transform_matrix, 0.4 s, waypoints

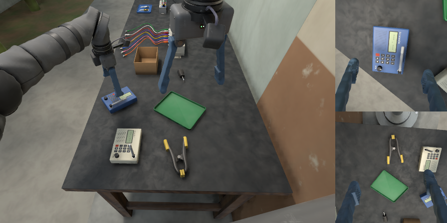R 391 -141 353, 0 0 -100, 0 100 0, 124. L 699 85 132, 6 3 -100, -94 -33 -7, 124. Camera 95 -17 622, 63 -14 -77, -22 -98 0
right matrix: -1.000 0.002 0.000 0.391 0.002 1.000 0.000 -0.141 0.000 0.000 -1.000 0.353; gripper: 0.124
left matrix: 0.331 -0.942 0.059 0.699 -0.944 -0.330 0.029 0.085 -0.008 -0.065 -0.998 0.132; gripper: 0.124

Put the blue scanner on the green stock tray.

right matrix: -1.000 0.002 -0.001 0.391 0.002 1.000 0.002 -0.141 0.001 0.002 -1.000 0.353
left matrix: 0.410 -0.909 0.076 0.715 -0.912 -0.409 0.030 0.083 0.004 -0.082 -0.997 0.030
